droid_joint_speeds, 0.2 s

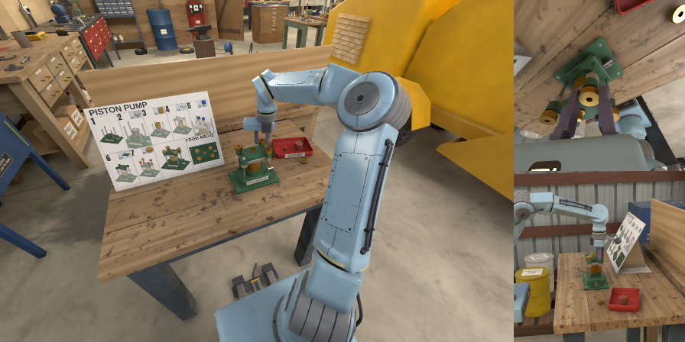R joints 49 36 60 90 -58 86 -167, 566 -107 152, 0 -1 -100, -39 -92 1, 27. Torso joints 381. Base. Camera 17 153 573, 67 -28 -69, -38 -92 0

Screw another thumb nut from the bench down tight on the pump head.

[-0.11, -0.10, -0.22, 0.03, 0.19, -0.11, 1.09, 0.75, 0.000, 0.000, 0.000, 0.00]
